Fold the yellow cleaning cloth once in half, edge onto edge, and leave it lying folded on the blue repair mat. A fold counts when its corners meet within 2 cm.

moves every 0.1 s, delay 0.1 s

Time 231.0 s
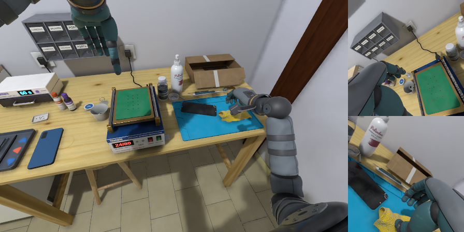C545 R559601366495593537487462592036t515521625i521572626m504572625r487573622l473575609e572605273 L462540342500600500540500408096t515512623i521394624m504394625r487393622l472396602e435517268

R514497496
hold
hold
hold
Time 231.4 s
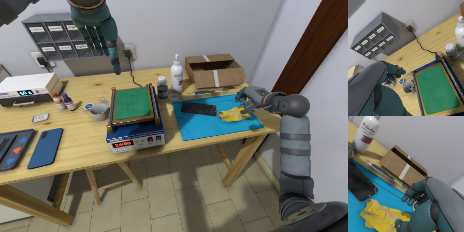C545 R568600362495593537487463592036t515521625i521572626m504572625r487573622l473575609e574606271 L461542341500600500539500408096t515512623i521394624m504394625r487393622l472396602e435519267

R491504499
R482509499
R479514499
R480518499
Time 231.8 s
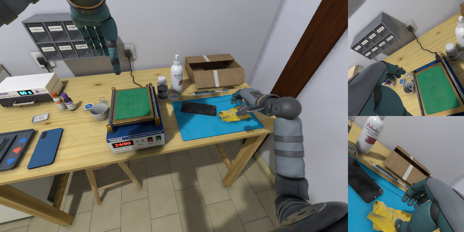C545 R564602362495593537487463592036t515521625i521572626m504572625r487573622l473575609e572607271 L461542341500600500539500408096t515512623i521394624m504394625r487393622l472396602e435519267

R486519499
R492517499
R497514499
R499509499
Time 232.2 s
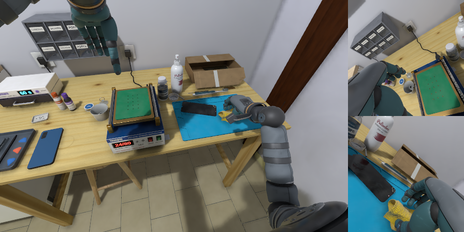C545 R558611363495593537487463592036t515521625i521572626m504572625r487573622l473575609e568610267 L462542341500600500539500408096t515512623i521394624m504394625r487393622l472396602e435519267

R497504497
R495501496
R495500496
R495500496t500499500
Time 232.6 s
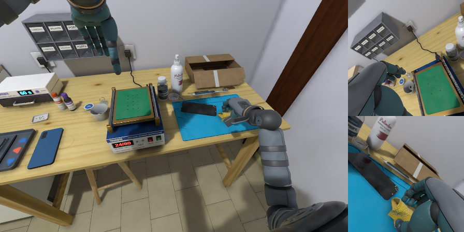C545 R556613362495593537487462592035t515523624i521572626m504572625r487573622l473575609e567611266 L462542341500600500539500408096t515512623i521394624m504394625r487393622l472396602e435519267

R494500495
R494499496t501498500
R496496497
R499492498t501497500
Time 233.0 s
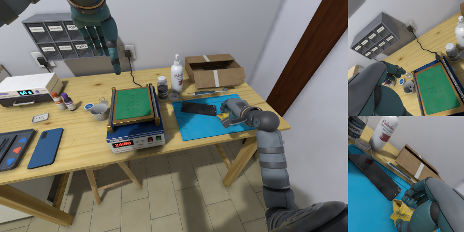C545 R554613361495593537487463592035t514522624i521572626m504572625r487573622l473575609e566612265 L462542341500600500539500408096t515512623i521394624m504394625r487393622l472396602e435519267

R505486499t500499500
R511482500
R522483502t500501500
R533487506
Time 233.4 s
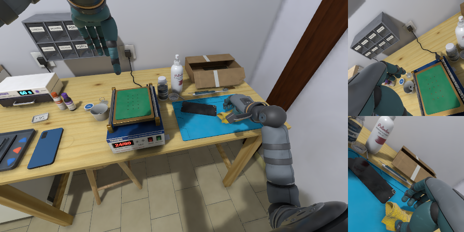C545 R558607361495593537487463592037t515520624i521572626m504572625r487573622l473575609e568610267 L462542341500600500539500408096t515512623i521394624m504394625r487393622l472396602e435519267

R540493511
R542500514
R539506515
R532510513
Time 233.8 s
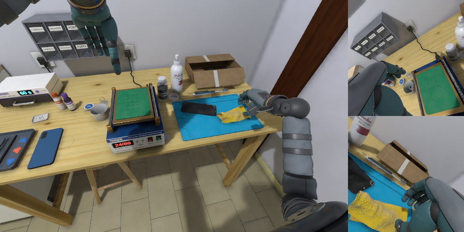C545 R575606366494593537487463592036t515521624i521572626m504572625r487573622l473575609e576605270 L462542341500600500539500408096t515512623i521394624m504394625r487393622l472396602e435519267

R520513508
R510513504
R503511501
R500508500
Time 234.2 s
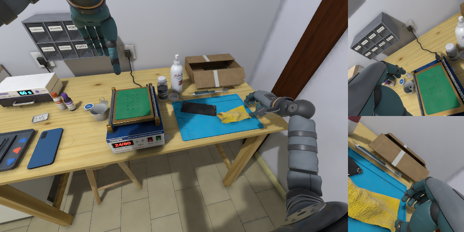C545 R583611370494593537487463592036t515521624i521572626m504572625r487573622l473575609e578603272 L461542341500600500539500408096t515512623i521394624m504394625r487393622l472396602e434519266

R499503502
R499500505
R499500507
R499500507
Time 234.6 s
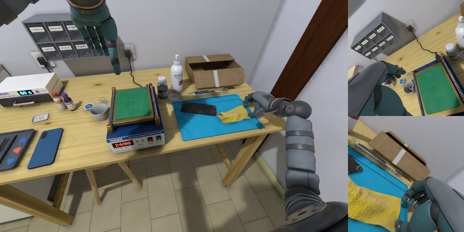C545 R583613372495593537487463592036t515521624i521572626m504572625r487573622l473575609e577603273 L461542341500600500539500408096t515512623i521394624m504394625r487393622l472396602e435519267

R499499507
R499499508
R498499507
R498498506
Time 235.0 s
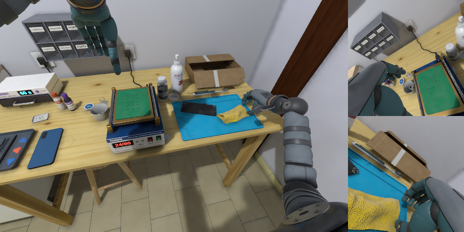C545 R583613376495593537487463592036t515521624i521572626m504572625r487573622l473575609e577601276 L461542341500600500539500408096t515512623i521394624m504394625r487393622l472396602e435519267

R498496503
R499492499e497499505
R499484495
R498477491
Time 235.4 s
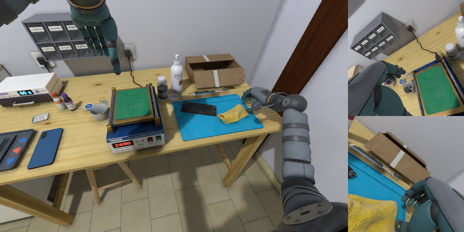C545 R582611377494593537487463592036t515521624i521572626m504572625r487573622l473575609e577600278 L461542341500600500539500408096t515512623i521394624m504394625r487393622l472396602e435519266

R499474485
R499476482
R499485488
hold
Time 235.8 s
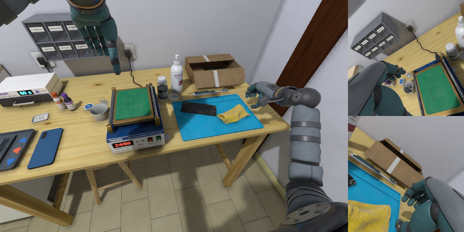C545 R582601371495593537487462592036t515521624i521572626m504572625r487573622l473575609e579600276 L461542341500600500539500408096t515512623i521394624m504394625r487393622l472396602e435519266

hold
R500499499
R498498497
R489498489
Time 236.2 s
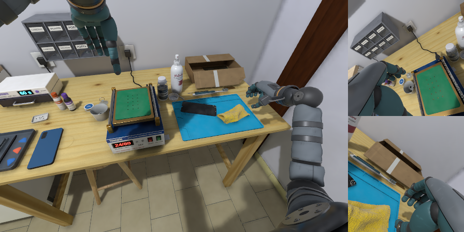C545 R582600371495593537487463592036t515521624i521572626m504572625r487573622l473575609e579599276 L461542341500600500539500408096t515512623i521394624m504394625r487393622l472396602e435519266

R478498481
R469500476
R464504475
R465509478
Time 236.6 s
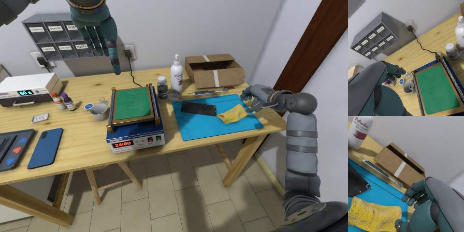C545 R574600364495593537487462592036t515521624i521572626m504572625r487573622l473575609e577604272 L461542341500600500539500408096t515512623i521394624m504394625r487393622l472396602e434519267

R468513483
R475515490
R483514496
R490511500
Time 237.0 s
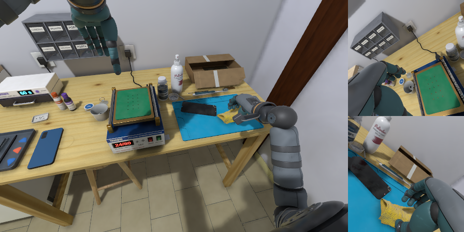C545 R559606357495593537487462592036t515521624i521572626m504572625r487573622l473575609e571610265 L462542341500600500539500408096t515512623i521394624m504394625r487393622l472396602e435519267

R495506503
R497503505
R497502507
R496501508
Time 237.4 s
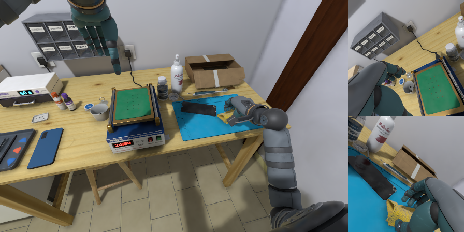C545 R557609359495593537487463592036t515521624i521572626m504572625r487573622l473575609e569611265 L462542341500600500539500408096t515512623i521394624m504394625r487393622l472396602e435519267

R496502508
R496503508
R496505508
R497505508
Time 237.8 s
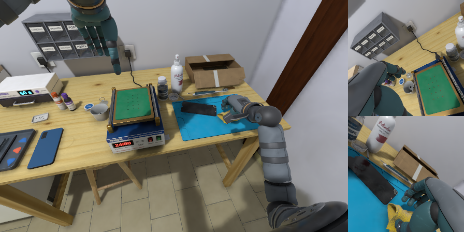C545 R555611364495593537487463592036t515521624i521572626m504572625r487573622l473575609e568610268 L462542341500600500539500408096t515512623i521394624m504394625r487393622l472396602e435519267

R496505508
R496502507
R496500507
R497499507
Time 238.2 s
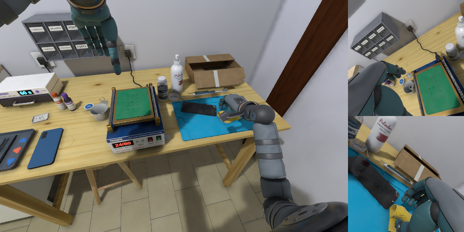C545 R554613367495593537487463592036t515521624i521572626m504572625r487573622l473575609e566610270 L462542341500600500539500408096t515512623i521394624m504394625r487393622l472396602e435519267

R497499507
R497500507
R497498506
R498496503
